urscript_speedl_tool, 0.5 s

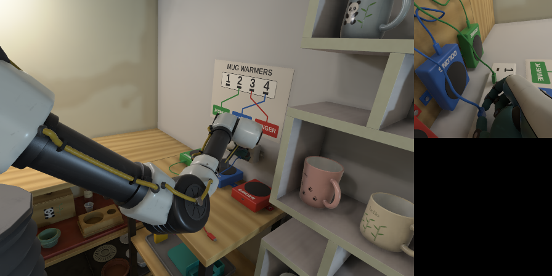R 155 352 773, 53 72 46, -63 -3 77, 4, tips 17 34 106, 18 59 108, 6 45 62, -10 44 55, -22 42 51. Base. Camera 472, 3 35 94, 100 -8 0

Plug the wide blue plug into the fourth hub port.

speedl(in_tool([-0.005, -0.001, 0.004, 0.00, 0.00, 0.00]), a=5)
rq_move(255)
set_thumb([0.000, 0.002, 0.000])
set_index([0.000, 0.000, 0.000])
set_middle([0.000, 0.000, 0.000])
set_ring([0.000, 0.000, 0.000])
set_little([0.000, 0.000, 0.000])
set_base([0.000, 0.000, 0.000])
